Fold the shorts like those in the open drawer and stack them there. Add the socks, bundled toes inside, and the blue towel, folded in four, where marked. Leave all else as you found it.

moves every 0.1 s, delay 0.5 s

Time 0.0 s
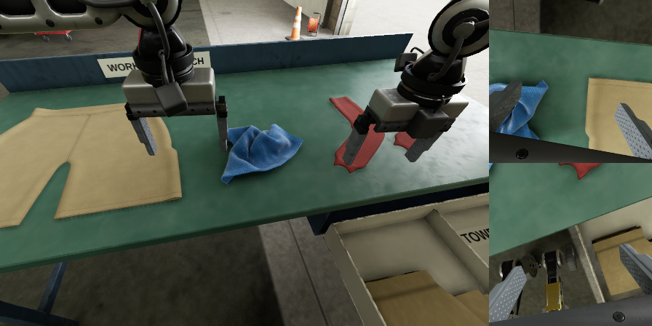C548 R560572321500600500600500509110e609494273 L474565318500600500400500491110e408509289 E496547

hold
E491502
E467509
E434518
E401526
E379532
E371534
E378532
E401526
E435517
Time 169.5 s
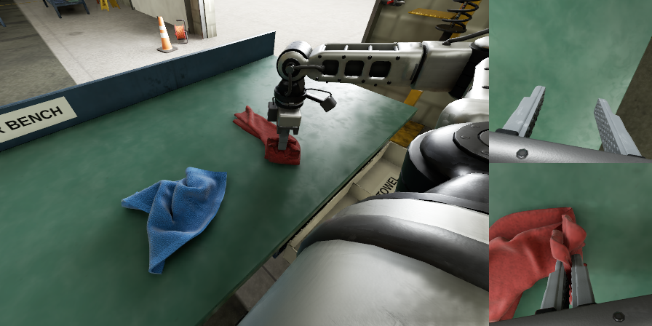C546 R522596359500600500495500400005e586532328 L393560242500600500571500429059e390513170 E457546

R501508512500494500500
R501509510500495500500
R502509509500495500500
R502510508500495500500
R501511507500496500500
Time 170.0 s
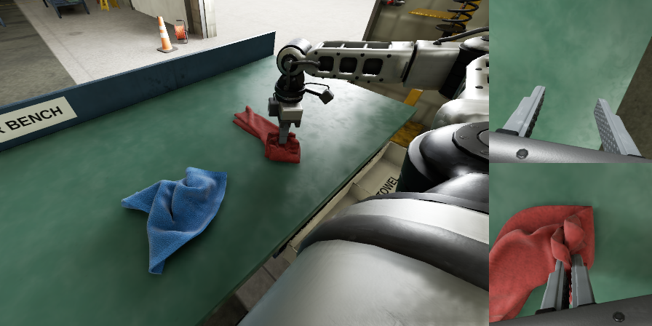C546 R523598367500600500506500400005e584533330 L393560242500600500571500429059e390513170 E457546

R501511506500496500500
R501510504500497500500
R500507503500498500500
R500505502
R500503501500499500500
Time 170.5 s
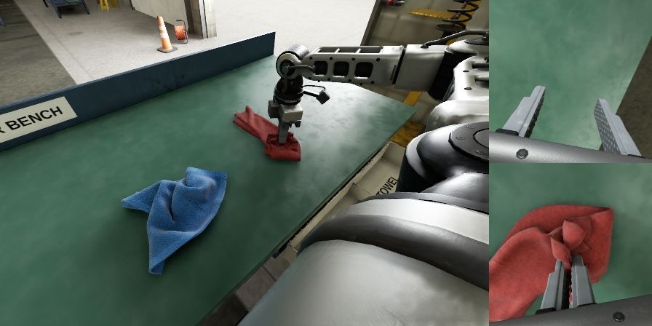C546 R524602372500600500515500401005e582535331 L393560242500600500571500429059e390513170 E457546

hold
hold
hold
hold
hold
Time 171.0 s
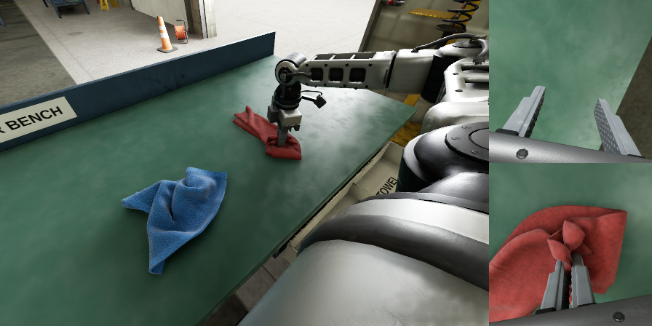C546 R524607375500600500520500402005e580536332 L393560242500600500571500429059e390513170 E457546

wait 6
R499501503
R499501505
R498500506
R498500506
R498501506
R498501506
hold
hold
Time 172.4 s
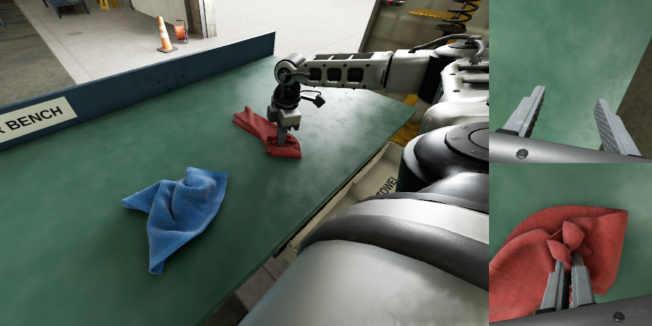C546 R524607376500600500520499402005e579536333 L393560242500600500571500429059e390513170 E457546

hold
R498500505501499500521
R497499509501499500525
R497493511
R498486511
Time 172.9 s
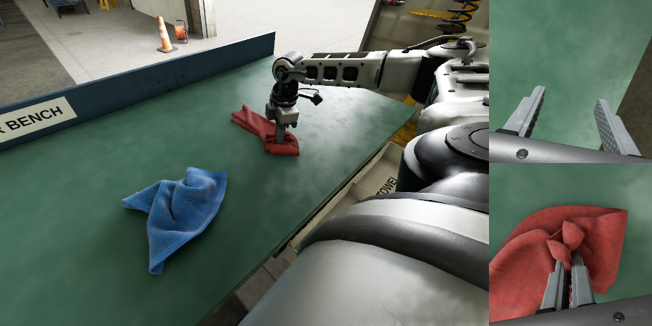C546 R523607378500600500520500402005e577537334 L393560242500600500571500429059e390513170 E457546

R499482506
R500480501500500500503
R500479498
R501481496500500500504
R501486495500502500500
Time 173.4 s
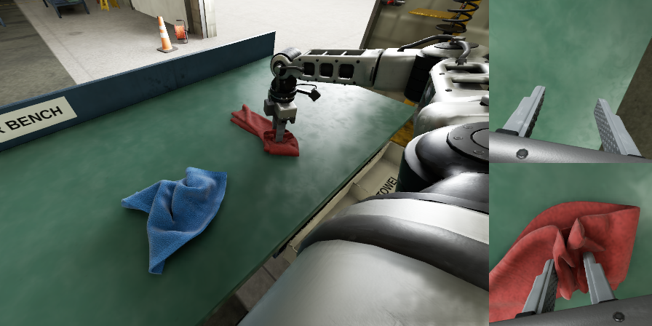C546 R522604383500600500521500402030e575537335 L393560242500600500571500429059e390513170 E457546

R501491493500504500503
R501493490500504500500
R501493488500504500503
R501494485500504500500
R500495481500505500503
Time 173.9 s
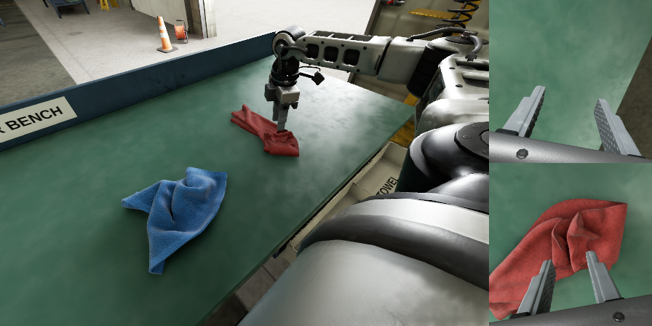C546 R522594382500600501521501402037e576535335 L393560242500600500571500429059e390513170 E457546

R501496478500505500500
R501497477500504500503
R501498478499504500500
R501499480499504500500
R500500484
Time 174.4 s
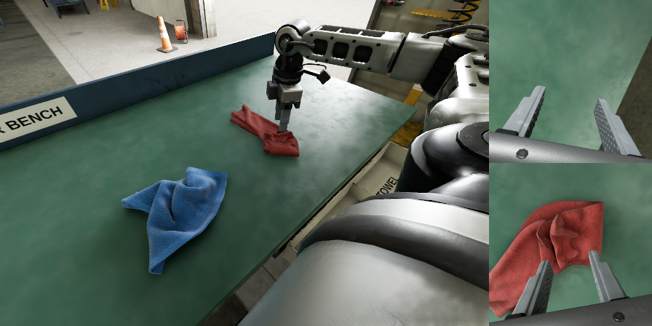C546 R523590374500600501511501401046e581533332 L393560242500600500571500429059e390513170 E457546

R500500488500501500500
R500500494500501500500
hold
hold
hold
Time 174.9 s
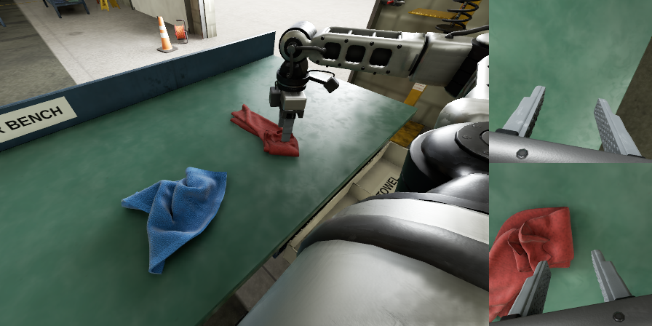C546 R523589364500600501505501400049e586532328 L393560242500600500571500429059e390513170 E457546

R501505503500501500500
R502511506501503500497
R503516508502505500500
R503519508502506500500
R502521507502506500500
R501521506502506500500
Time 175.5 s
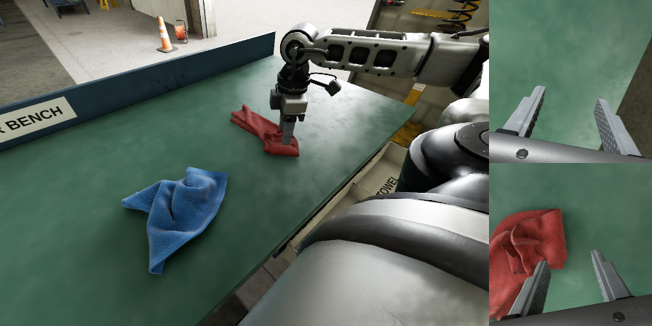C546 R523589361500600501503501400049e587532327 L393560242500600500571500429059e390513170 E457546

R500519504
R500517502501501500497
R501513501501501500497
R500508501500500500497
R500504500
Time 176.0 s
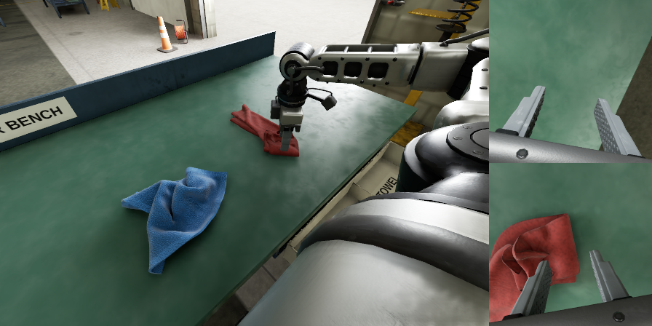C546 R525599365501600504493504400046e586533328 L393560242500600500571500429059e390513170 E457546

hold
R500500500
hold
hold
hold
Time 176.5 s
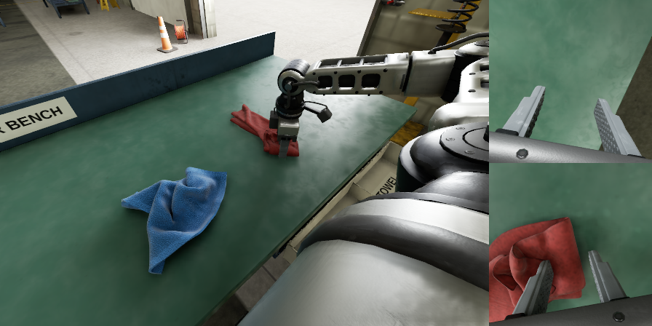C546 R525607366501600505491505400043e585534329 L393560242500600500571500429059e390513170 E457546

R500501500
R500502500
R500502500
R500502500
R500503500
R500504500
R500504500
R500504500
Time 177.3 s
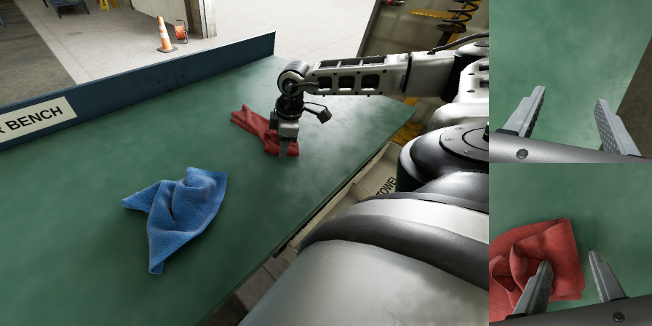C546 R525607366501600505491505400043e585534329 L393560242500600500571500429059e390513170 E457546

R500503500500500500493
hold
hold
hold
hold
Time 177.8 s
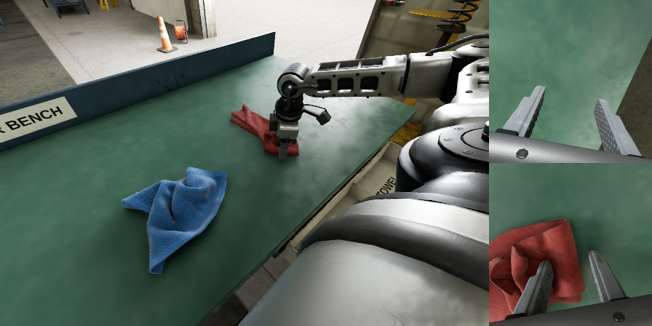C546 R525608367501600505491505401043e585534329 L393560242500600500571500429059e390513170 E457546

hold
hold
R500504499
R500504499499500500493
hold
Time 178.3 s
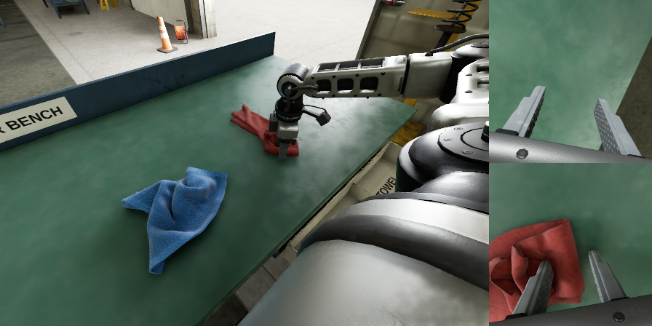C546 R525608367501600506491506401036e585535329 L393560242500600500571500429059e390513171 E457546

hold
R501504499
R501504499499500500491
hold
R501505498
R501505498498500500500
R501505498498500500493
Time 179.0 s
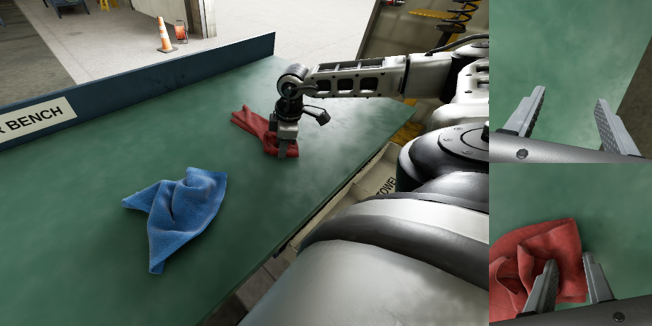C546 R524609367501600506491506401030e585535329 L393560242500600500571500429059e390513171 E457546

hold
hold
hold
R501505498499500500494
hold
hold
